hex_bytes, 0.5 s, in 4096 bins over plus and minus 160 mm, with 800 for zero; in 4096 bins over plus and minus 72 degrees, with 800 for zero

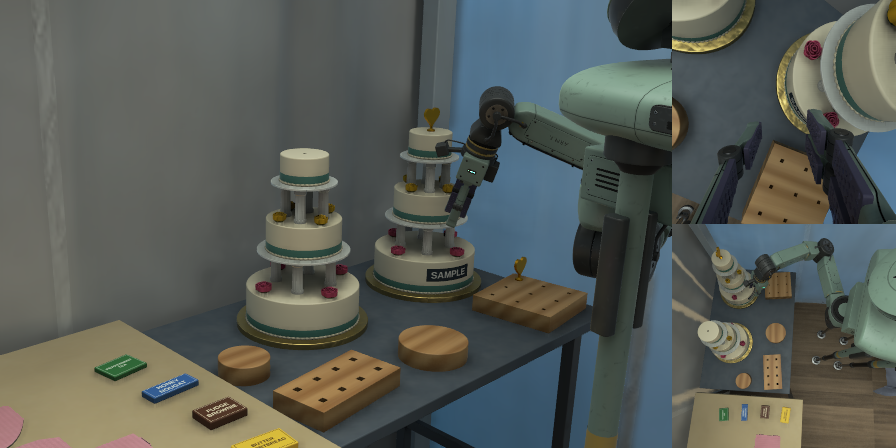R 259 509 1740, -24 94 25, 27 -19 94, 44. Base. Camera 727, 1 30 96, 100 -2 0

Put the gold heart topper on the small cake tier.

65B9788FB8777AEB75A20800800800
